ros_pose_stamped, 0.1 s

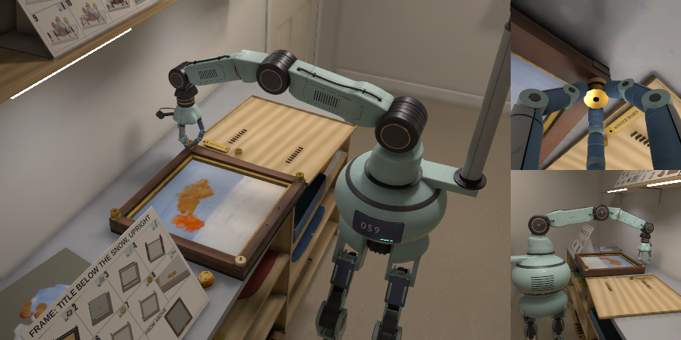R -53 -698 79, 0 2 -100, -100 -5 0, 21, tips 0 -18 146, 16 9 146, -16 10 146. Base. Camera 1312 150 1110, -74 -32 -59, -41 91 1
pose: {position: {x: -0.0530, y: -0.6976, z: 0.0790}, orientation: {x: -0.723, y: 0.690, z: 0.007, w: 0.007}}
gripper: {position: 0.0209}
thumb: {thumb_x: 0.0000, thumb_y: -0.0178, thumb_z: 0.1459}
index: {index_x: 0.0163, index_y: 0.0091, index_z: 0.1458}
middle: {middle_x: -0.0162, middle_y: 0.0095, middle_z: 0.1456}
base: {forward: 0.0000, left: 0.0000, turn_left: 0.000}

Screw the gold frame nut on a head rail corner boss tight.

pose: {position: {x: -0.0519, y: -0.6978, z: 0.0781}, orientation: {x: -0.527, y: 0.850, z: 0.008, w: 0.006}}
gripper: {position: 0.0062}
thumb: {thumb_x: 0.0000, thumb_y: -0.0092, thumb_z: 0.1421}
index: {index_x: 0.0066, index_y: 0.0025, index_z: 0.1407}
middle: {middle_x: -0.0070, middle_y: 0.0032, middle_z: 0.1412}
base: {forward: 0.0001, left: 0.0000, turn_left: 0.000}
